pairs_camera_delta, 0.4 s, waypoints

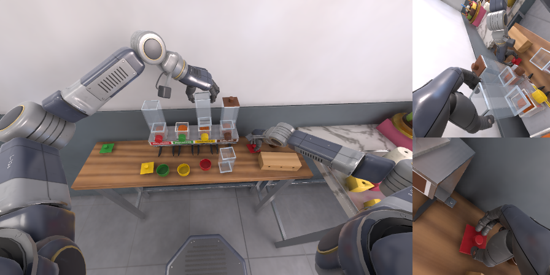R 249 42 738, 0 66 75, -5 -75 66, 29, tips 15 25 124, 24 69 125, 6 69 125, -10 40 66, -22 39 60. L -14 -141 524, 4 32 95, -100 9 1, 51, tips 15 -14 124, 24 -79 126, 6 -80 125, -10 -43 56, -22 -42 51. Base. Camera 1417, 0 -65 -76

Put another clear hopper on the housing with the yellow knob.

R: position x=+1 y=+0 z=-1 grip=-1 thumb thumb_x=+0 thumb_y=+0 thumb_z=+0 index index_x=+0 index_y=+0 index_z=+0 middle middle_x=+0 middle_y=+0 middle_z=+0 ring ring_x=+0 ring_y=+0 ring_z=+0 little little_x=+0 little_y=+0 little_z=+0 | L: position x=-1 y=+4 z=+5 rotation rx=+0.0 ry=+0.0 rz=-0.2 grip=-15 thumb thumb_x=+0 thumb_y=-21 thumb_z=-3 index index_x=-2 index_y=+11 index_z=-1 middle middle_x=+0 middle_y=+10 middle_z=-2 ring ring_x=+0 ring_y=+0 ring_z=+1 little little_x=+0 little_y=+0 little_z=+0 | base forward=+0 left=+1 turn_left=+0.0
